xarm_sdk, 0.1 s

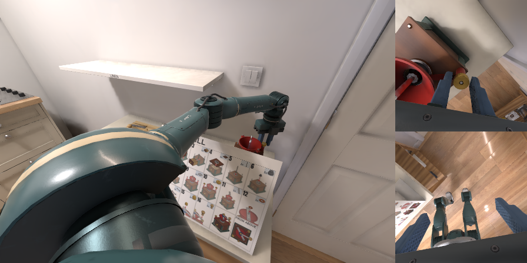R 391 -143 418, 0 0 -100, 0 -100 0, 110. L 617 345 136, 2 -1 -100, 90 -44 2, 30. Base. Head 57 34. Camera 77 74 557, 45 69 -56, 84 -54 0
right.set_servo_cartesian([391.3, -142.8, 418.1, 180.0, 0.0, 0.0])
right.set_gripper_position(850)
left.set_servo_cartesian([617.0, 344.8, 135.9, 179.0, -0.1, 63.9])
left.set_gripper_position(231)
base.move(0.0, 0.0, 0.0)
head.move(57.2, 34.3)

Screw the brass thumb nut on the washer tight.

left.set_servo_cartesian([616.7, 344.0, 135.9, 179.2, 0.3, 93.4])
base.move(-0.1, 0.2, 0.0)
